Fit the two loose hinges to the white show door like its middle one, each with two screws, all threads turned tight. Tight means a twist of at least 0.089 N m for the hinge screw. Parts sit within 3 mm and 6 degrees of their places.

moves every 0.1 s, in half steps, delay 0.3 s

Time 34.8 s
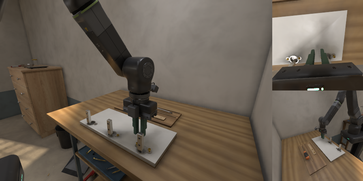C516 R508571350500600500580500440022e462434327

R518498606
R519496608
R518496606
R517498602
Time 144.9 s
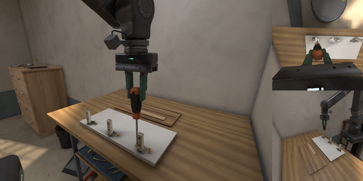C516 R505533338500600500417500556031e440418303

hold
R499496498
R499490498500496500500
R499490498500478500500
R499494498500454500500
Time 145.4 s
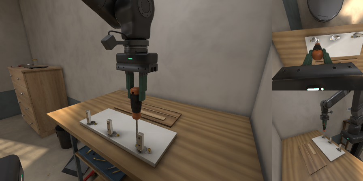C516 R505533338500600500420500560031e440418303

R500498500500422500500
R500498500500398500500
R500498500500386500500
R500498500500384500500
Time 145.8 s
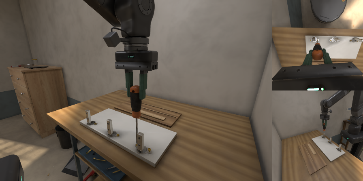C516 R505532338500600500414500551031e440418302

R500498500500384500500
R500498500500384500500
R500500500500384500500
R500500500500384500500
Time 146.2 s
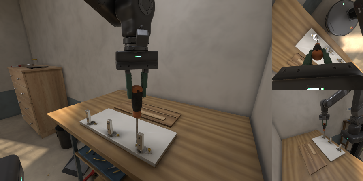C516 R505532338500600500406500467031e440418302

R500498500500384500500
R500498500500384500500
R497498500500384500500
R497498500500384500500
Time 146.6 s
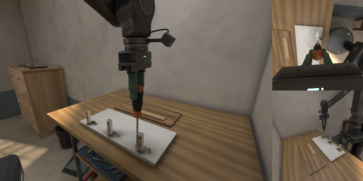C516 R505532339500600500464500407031e440418303

R497498500500382500500
R498500501500390500500
R498506501500432500500
R499512498500480500500
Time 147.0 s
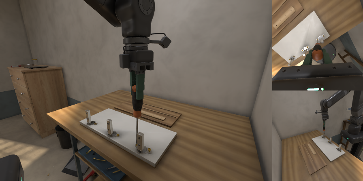C516 R505532339500600500548500412031e440418303

R499508498500526500500
R499502498500560500500
R499502498500588500500
R500502497501610502500
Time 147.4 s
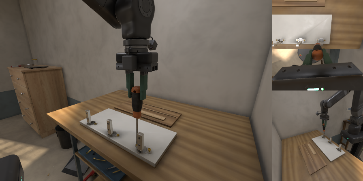C516 R505533339500600500585500447031e441418303

R500502497501620502500
R497502497500622500500
R497502497500622500500
R497502497500622500500
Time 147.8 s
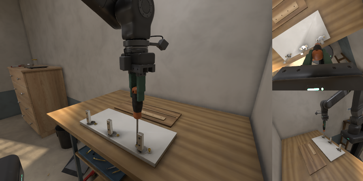C516 R505533339501600500550500413031e441418303

R499502498500622500500
R497502497500614500500
R499502498500572500500
R499502498
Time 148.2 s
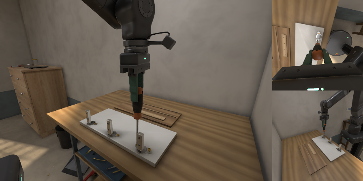C516 R505533338500600500453500412031e441418303

R499502498500506500500
hold
hold
R497500500500500500500
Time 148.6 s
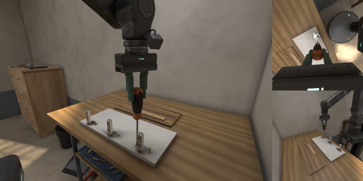C516 R505533338500600500415500448031e441418303

R497498500500498500500
R499492498
R500484500500492500500
R503482500500462500500
R507486502500428500500
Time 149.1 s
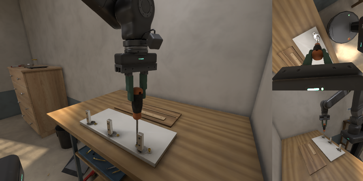C516 R505533338500600500415500447031e441418303

R510488502500404500500
R511486504500394500500
R513484502500390500500
R513486502500390500500
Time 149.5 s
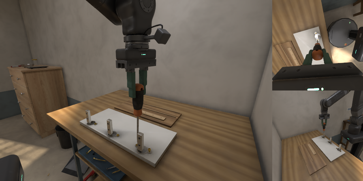C516 R506530339500600500433500426031e440418302

R513490500500390500500
R513490497500390500500
R512492492500390500500
R511496491500390500500
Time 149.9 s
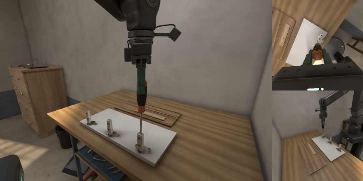C516 R509528339500600500507500400031e441418302

R512498490500390500500
R512498487500390500500
R508498485500390500500
R505498485500390500500
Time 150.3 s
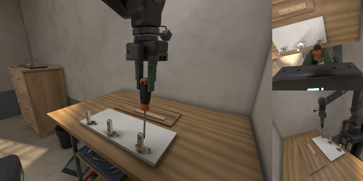C516 R511526338500600500571500430031e442418302

R503498482502390499500
R501498480502394499500
R498498483499410498500
R498498489499432498500
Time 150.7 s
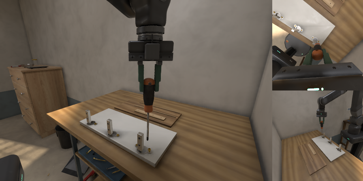C516 R514526336499600500600501504031e443418302

R498500494500456500500
R499500496500476500500
R499498498500490500500
R499498498
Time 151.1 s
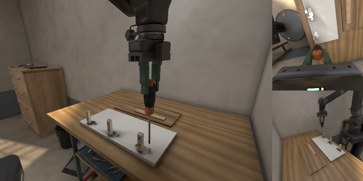C516 R514526332500600500569500573031e442418300

hold
hold
R497506500
R496514501
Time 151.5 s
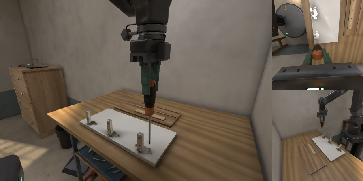C516 R514526332500600500560500580031e442418300

R497518500
R499516498
R499514498
R497512500
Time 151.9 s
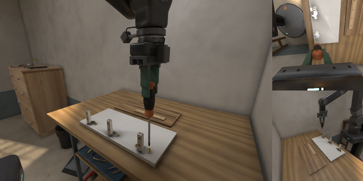C516 R514528332500600500560500580031e443418301

R498508501
hold
hold
hold
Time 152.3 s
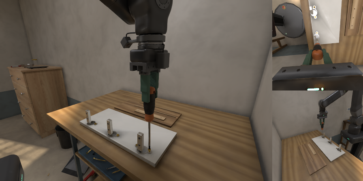C516 R514532332501600500560500580031e444419302

R499502498501536502500
R499502498501574502500
R500502500500598500500
R500502500498612501500
R500502500500620500500
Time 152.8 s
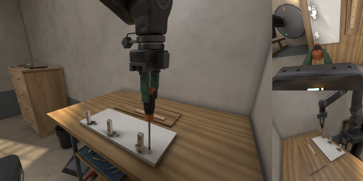C516 R514532332500600500563500578031e445419302

R499502498500622500500
R499502498501622502500
R500502497501622502500
R499502498501622502500
